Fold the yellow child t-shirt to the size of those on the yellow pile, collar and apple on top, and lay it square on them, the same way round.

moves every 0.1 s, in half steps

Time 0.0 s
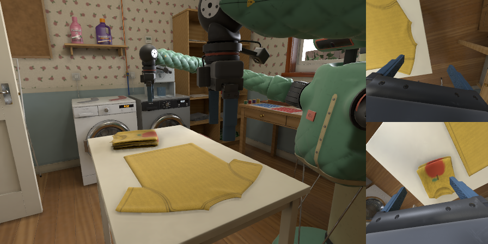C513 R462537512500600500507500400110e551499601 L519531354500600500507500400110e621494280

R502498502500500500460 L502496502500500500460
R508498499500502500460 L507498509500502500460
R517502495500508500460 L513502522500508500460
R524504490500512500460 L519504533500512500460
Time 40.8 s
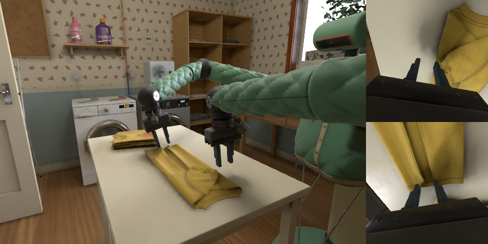C513 R479580470524597508409525467035e534498569 L535578415510599505407511464035e582504300

R505482505497524504500e505490505 L483478505502520498500
R507484507499526504500e505498509 L483480507502522498500
R507488507499528506500 L480482509502522500500
R509490508497530506500 L476484512502524500500
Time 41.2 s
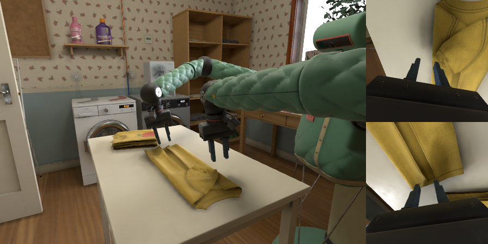C513 R480577470521598503404522485035e537494573 L531574416511599505403512479035e580503302

R511492508497532506500 L470486511502528500500e474502522
R513494510497534506500 L461488514504532501500e469502527
R515496508497534506500 L451488516504534501500
R516496511497536506500 L443490517502536500500
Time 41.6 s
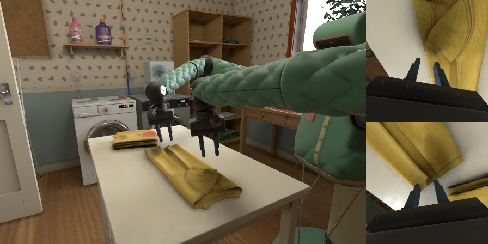C513 R483576472517598496402517508035e540492578 L522572419512599505401512502035e575503306

R518496513497536506500 L434490520502536500500
R518494513495538507500 L425490524504538501500e450512549
R520494511495538507500 L423490526504538499500e446510556
R520494511497540506500e515488519 L423490528504538501500e446512558
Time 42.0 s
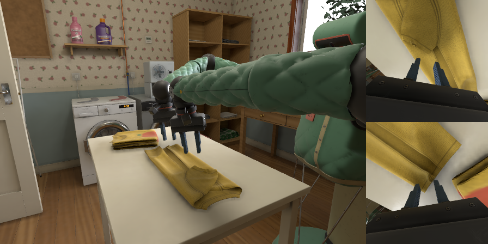C513 R486576474511599490407514534035e544490585 L507570423514599503405513529035e566504315

R520496511497540506500e514486514 L424492530504536501500e448516560
R519496509497538506500 L428494531504536501500e450514561
R515496508497536508500 L432496534504536501500
R513498506497534506500 L437496537504534501500
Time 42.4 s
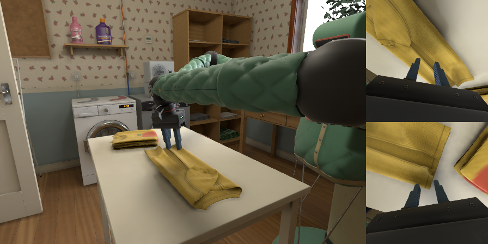C513 R490576476503599486420511559035e549485590 L491569430516599502417512554035e556506326

R511498506497532506500 L445500540502532500500
R507498505497528504500 L450502547502528502500
R510498504499526504500 L451502553504526503500e456516572
R508500503499524504500 L451506555504526501500e457514576
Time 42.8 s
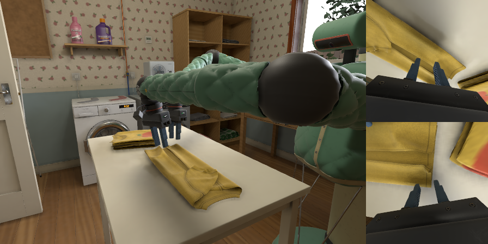C513 R491576478496599484434509575035e552483592 L479570440516599501430511571035e548508339

R508500501497522506500 L455506555502526500500
R506502501497522504500 L463508555502524500500
R506502501499522504500 L470508550502522502500
R504500499499518504500 L475508543502520502500
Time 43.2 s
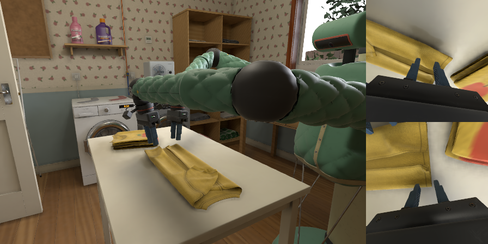C513 R492577478491598484447509584035e553481593 L470572451517599499444510582035e541511353

R504500499500512502500 L484508538502516500500
R502500498500508500500 L489508533502510500500e483518544
L490510527e486516538
R502500498e492504489 L492510525502502502500e484516536
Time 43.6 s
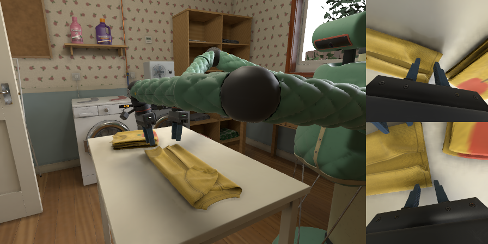C513 R492578478489598484453509588035e554480592 L467575459517599499451509587035e538513361

R502500498500500502500 L494510523502504500500e486518536
R502500498500502502500 L495510519
R502500498 L497510518500502500500
L500506510
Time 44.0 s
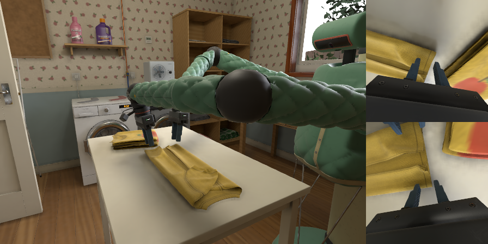C513 R492579478488598484453509588035e554479592 L465578463517599499453509588035e536514365

hold
hold
hold
hold
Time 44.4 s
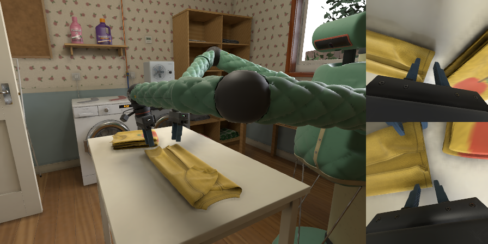C513 R492579478488598484453509588035e554479592 L465578464517599499453509588035e536515366

hold
L503498496
R501496496
hold
hold
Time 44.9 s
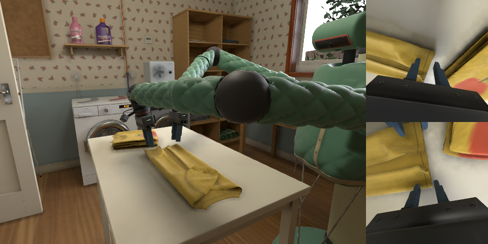C513 R492578478488598484453509588035e554479592 L465578464517599499453509588035e536515366

hold
R502502498500500498500 L500500498500502502500
R503508496 L501506496
R503512496503500496500 L501512496499500504500
R501514494503500496500 L501516496497500504500
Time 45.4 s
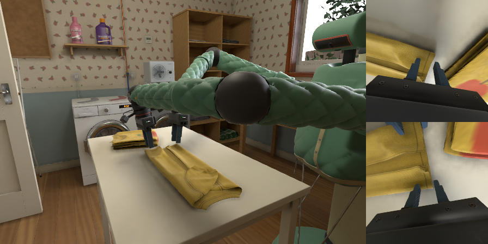C513 R492581478490598485453509588035e552480591 L465580463515599499453508588035e536515365

R501514494503500496500 L500516498497500504500
R503514494503500496500 L500516498497502504500
R503512496 L502512498499502504500
R503510496500498498500 L502508498499500504500
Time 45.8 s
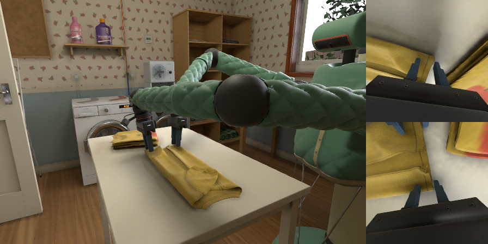C513 R492584477492599486454509588035e550482589 L465584463513599497454509588035e536517365

L502504498
hold
R500496498
hold
hold
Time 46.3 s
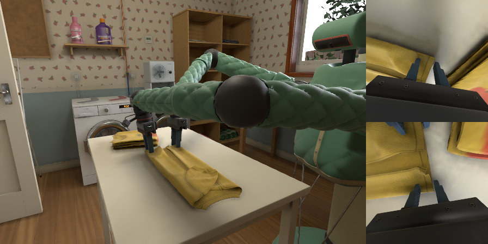C513 R492585477493599486453509588035e550483589 L465585463512599496453509588035e536517365

hold
R502498498
R502500498 L502500498
R502502498 L502502498
R503502496 L502504498
R501502496 L502504498
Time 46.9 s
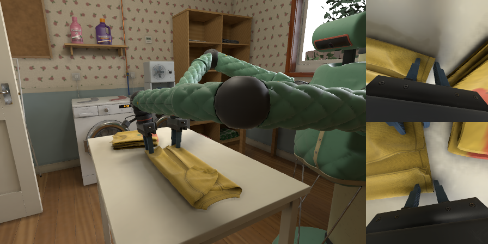C513 R492586477493599486453509588035e550483588 L465586463512599496453509588035e536518365

R500504498 L502504498
R502504498 L502502498
R502504498 L504502499
hold
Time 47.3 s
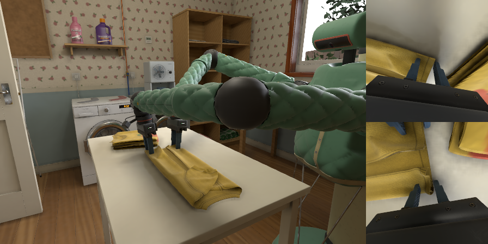C513 R492587476493599486453509588035e549483588 L465586463511599497453508588035e536518365

L503504496
hold
hold
R502502498502500500497 L502504498500500500497
R503502496 L503504496
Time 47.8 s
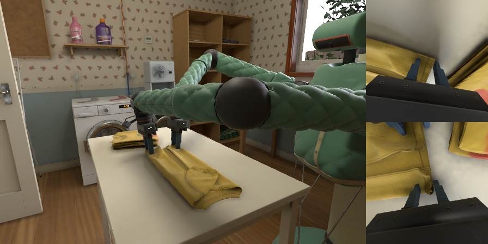C513 R492587476493599487453508588034e549483588 L465586463511599497453508588034e536518365

R503504494 L505502495
R503502494500500500497 L505502493498500498497
R505502495 L505502493
R505502495500500500497 L505502495500500500497
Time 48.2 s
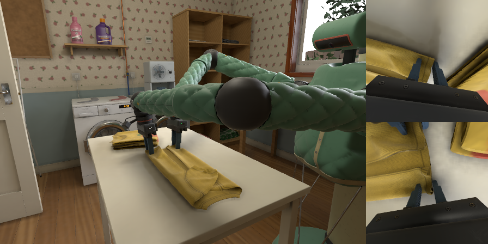C513 R492587475494599486453509588027e549483587 L465586462512599496454509588026e536518364

R505502495 L505504493
R505502495500500500497 L505502493500500500497
R505502495 L505502495
R505504495502500500497 L505502495500500498497
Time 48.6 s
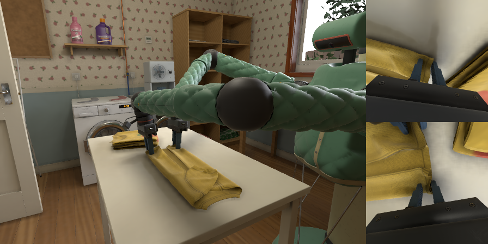C513 R493587475494599486453509588021e549483587 L466587461511599496454509588021e536518363

R505502495 L507502495
R503502496500500500497 L505504497500500500497
hold
R502504500500500500497 L504502499500500500497
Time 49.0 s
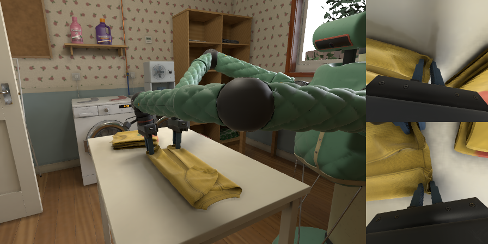C513 R493586474494599486453509588016e548483587 L466587461511599496453509588016e537518363

hold
R502504498502500500497 L502504498500500500497
hold
R502504500500500502497 L504504501500500500497
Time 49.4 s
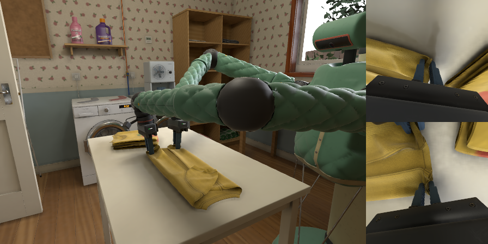C513 R493586474494599487453509588012e548483586 L466587461511599496453509588013e537518363

hold
R502504502502500500497 L502504500502500500497
hold
L504504499500500500497
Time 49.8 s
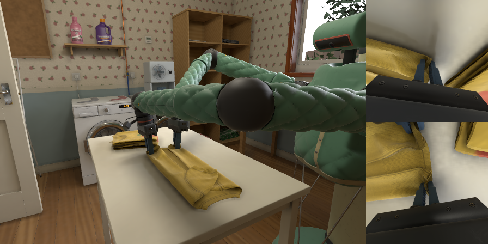C513 R493586474494599487453509588009e548483586 L466587461511599496453509588012e537518363

hold
R502504500500500500497
R502504500500500500507
R502504500502500500507
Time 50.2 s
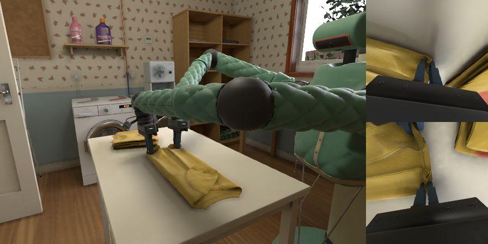C513 R493586474494599486453509588008e548483587 L466587461511599496453509588012e536518363

R502504500502500500507
hold
hold
R502504500500502500490 L502504500502500498494
L502504500502500498494
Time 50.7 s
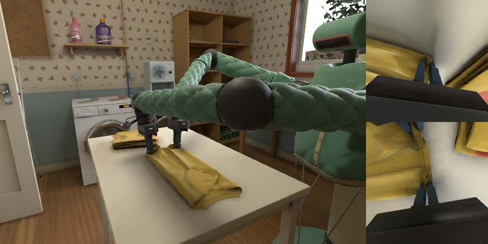C513 R493586474493599486453509588007e548483586 L466586461511599496453509588012e536518363

L504504501502500500494
L504504499500500500495
hold
R502502500 L502502498
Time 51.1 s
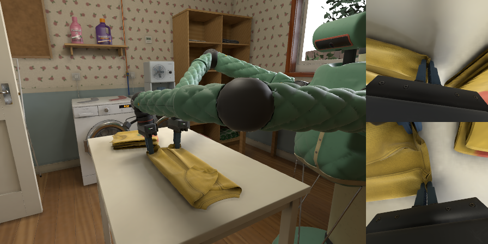C513 R493586474493599486454509588005e548483587 L466586461512599496453509588007e536518363

R502492498504500501500 L502492498504500501500
R502482498506500503500 L504480499
R505472497506500503500 L505470495506500503500
R507466495506500503500 L507464495506500503500
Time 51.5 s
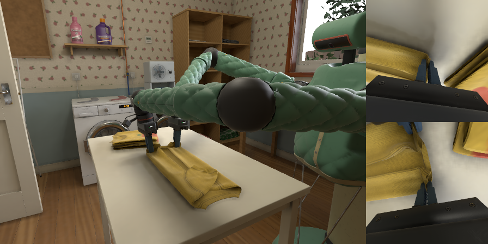C513 R493583474492599489454506588004e549481586 L466584461511599498453507588007e537518361

R507464493506500503500 L505462493506500503500e503490494
R506462491506500503500 L505462493506500503500e503490494
R506460489506500503500 L506460489506500503500
R508462485506500503500 L508462485508500503500
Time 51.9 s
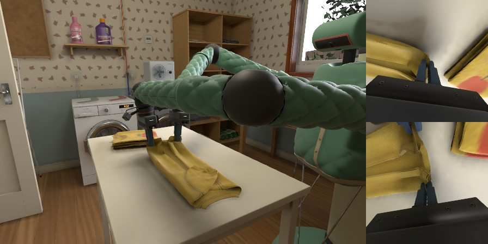C513 R494576472490599493453502588004e550475583 L467576459509600502453502588007e539514357

R511462484506500503500 L509462483508500503500
R511460482507500505500e497476467 L511460482508500503500
R514458478507500505500e496474463 L514458478508500503500
R514460474508500503500e494476463 L514458474508500503500
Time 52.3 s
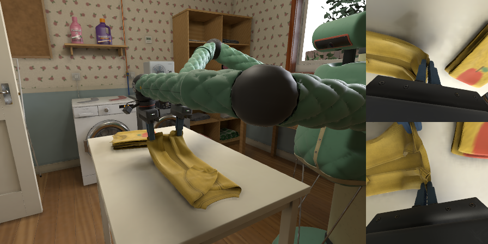C513 R496568469487599497453497588004e552469579 L469568455506600507453496588007e542512350

R515460470508500503500 L517458470508500503500
R517462468508500503500 L517460468508500503500
R520460465507500505500 L518462464508500503500
R520464465508500503500 L518466464506500503500e517496468
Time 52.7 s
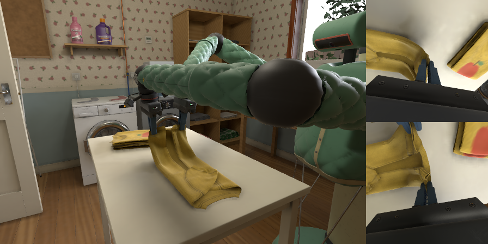C513 R499560462485599502454491588004e553462571 L472560449504599513454490588007e547510341

R514476476506500503500 L514474476504500503500
hold
L502498502
hold
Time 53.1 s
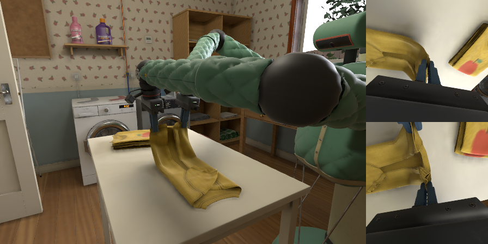C513 R501558459483599505454488588004e553460568 L474557446503599514454488588007e549508338

hold
hold
R504496501 L504496501
hold
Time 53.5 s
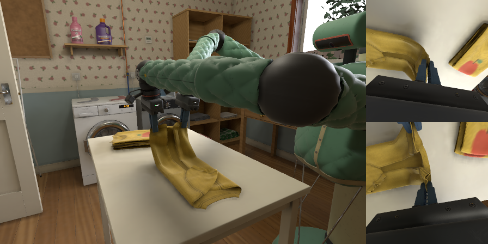C513 R501558459483599505454488588004e553460568 L474557446503599514454489588007e549508337

hold
hold
hold
R511480484502498502500 L511480484504500503500
R522464467506498503500 L520464465507500505500
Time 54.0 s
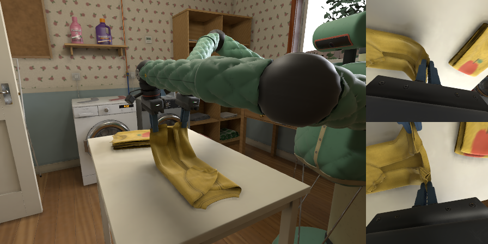C513 R501557458483598505453488588004e553459567 L474557445502599515454488588007e550508336

R528460452510498504500 L528458450509500506500
R529468448510500504500e494476434 L531468448510500504500
R529474448507500505500e495476432 L527476448510500504500e534508453
R529476448507500505500e495480430 L527476446508500503500
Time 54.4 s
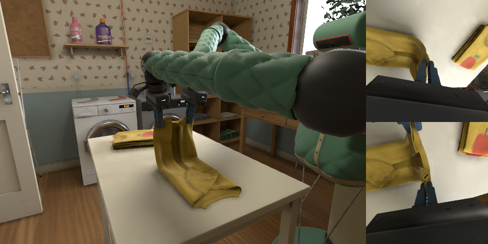C513 R507550448480597511453481586004e554452555 L480550434499598522454480587007e558508324

R531480446507500505500e493484428 L531478446507500505500
R531482446507500505500 L531482446508500503500
R531486444509500506500 L531486444510500504500
R532490442510500504500 L532490442510500504500
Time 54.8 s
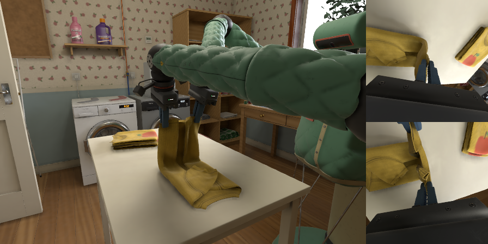C513 R513547436476596516454474585004e555446541 L486546422496596528455474585007e568510311

R532496442508500503500 L532494442508500503500
R531498444507500505500 L531498444508500503500e546520453
R533502447507500505500 L533502445509500506500e553522450
R533504447509500506500 L533504445509500506500e552526452
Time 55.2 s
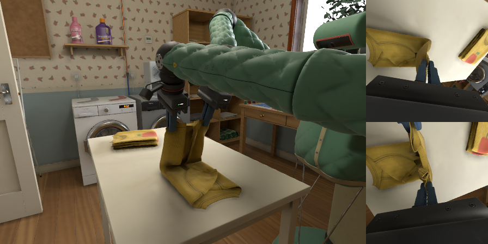C513 R519547423474594522455468583004e556444525 L492546409493594534456467583007e580514299

R531508446507500505500 L531510444508500503500e552532454
R529512446507500505500 L529512446508500503500e551532458
R528516450507500505500 L526516450508500503500e553532458
R528518452509500506500 L528518454508502503500e550528464
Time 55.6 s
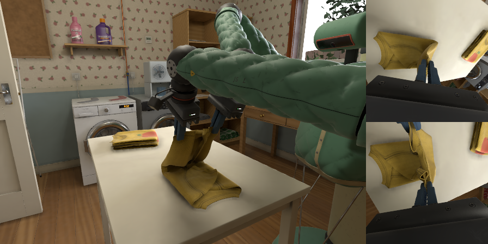C513 R525550412470591528456461581004e557443509 L498550397490591539457461581006e592519289

R527522456507500505500 L528522454508500503500e552526466
R527524458507500505500e503518421 L525524457508500503500
R524526461507500505500e502518423 L523526459508500503500
R522526463507500505500e500522425 L522528463510500504500
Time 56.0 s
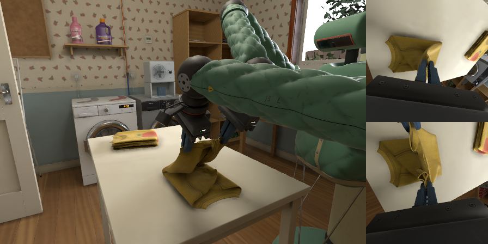C513 R530555402467588533458455579004e560444494 L503555388488589544458455579006e604524282

R520530467508500503500e499528431 L520530467508500503500
R517530470508500503500e501526433 L517528470507500505500
R516532474505500505500 L516530474507500505500
R516530478505500505500 L516532476508500503500
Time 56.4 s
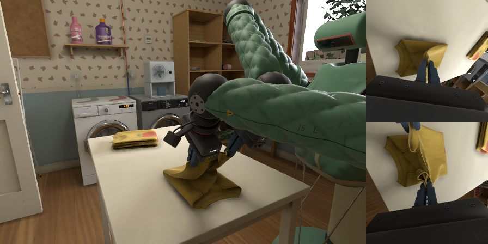C513 R534562395465586538459450576004e561447482 L507562381485586550460449576006e614529277

R513530482508500503500 L513532482506500503500
R511532484508500503500e478548458 L509530483506500503500
R510534485505500505500e462564470 L508532485506500503500
R508532489505500505500e455570481 L508532487506500503500
